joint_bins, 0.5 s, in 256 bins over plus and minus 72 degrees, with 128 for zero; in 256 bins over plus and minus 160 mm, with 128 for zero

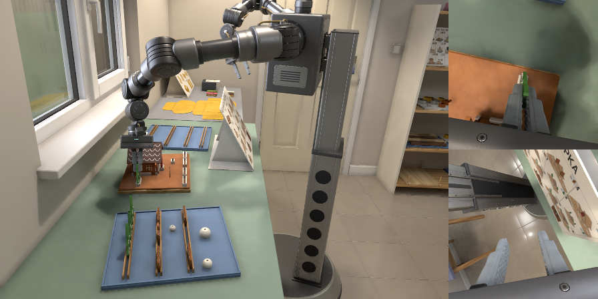R joints 121 38 -125 130 -48 39 -84, 321 -195 341, -48 24 -84, 87 3 -49, 40. L joints 84 34 -122 73 -73 -3 67, 519 443 84, -15 31 -94, 90 43 0, 6. Torso joints 831. Base. Camera -135 1413 636, 29 -88 -38, -94 -33 3

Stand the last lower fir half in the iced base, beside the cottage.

128 128 128 128 128 128 128 92 128 128 128 128 128 128 128 55 128 128 128 128
